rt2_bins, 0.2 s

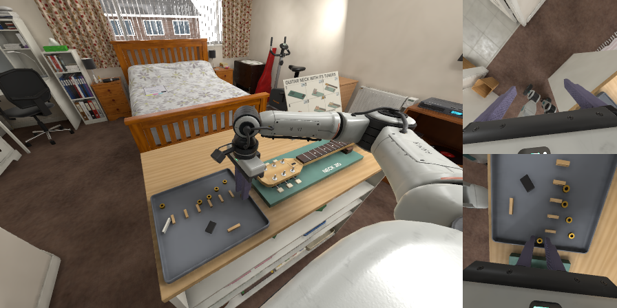R 413 -262 33, 0 0 -100, 100 -8 0, 26. L 439 322 202, 0 0 -100, 74 -68 0, 128. Base. Camera 142 -46 467, 66 -42 -62, -54 -84 0

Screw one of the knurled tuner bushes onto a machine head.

0 128 127 120 128 128 128 202 128 128 128 128 128 128 0 128 128 128
